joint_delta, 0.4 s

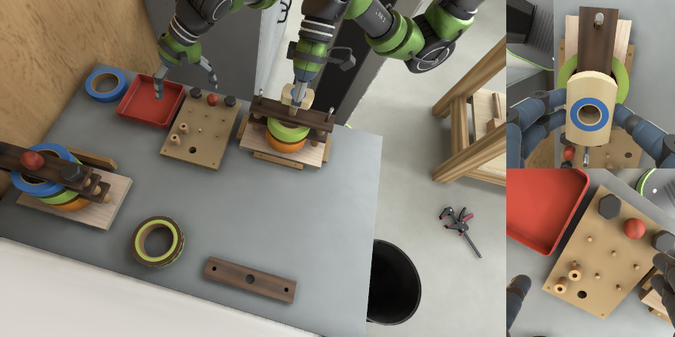R joints -3 -2 118 -23 -80 -146, 503 -238 955, 5 1 -100, -83 55 -4, 120, tips 0 -69 146, 12 68 147, -12 68 147. L joints -42 3 126 -34 -106 -136, 398 14 1019, -5 0 -100, 94 33 -4, 38, tips 0 27 144, 12 -28 146, -12 -28 146. Torso joints 693. Base. Camera 820 149 1521, -38 -20 -91, -58 82 6

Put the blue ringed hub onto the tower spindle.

Rt500500500i500500500m500500500 L500478473507540528485t500480493i500517495m500517495 B500500500
